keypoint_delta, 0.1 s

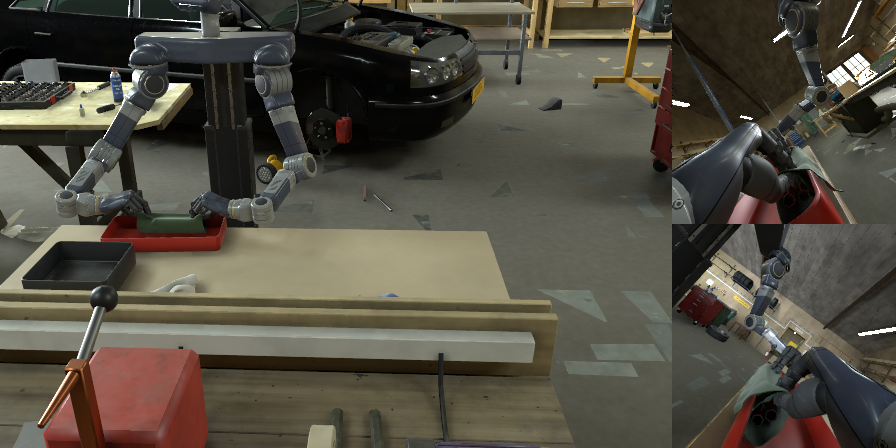R -609 858 1905, 71 70 11, 69 -72 11, 0, tips 14 38 125, 21 50 125, 7 49 126, -10 43 56, -22 42 51. L -457 860 1912, -77 62 17, 60 79 -13, 0, tips 16 -32 124, 24 -44 123, 7 -46 125, -10 -43 56, -22 -41 51. Base. Camera 1744, 0 43 90, 100 1 0

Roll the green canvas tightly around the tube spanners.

R499498500500499499500499499t503529487i498484493m497488493r500500500l501500500 L500498500500499499500499499t502475491i496508496m498511493r500500500l501501501 B500500500
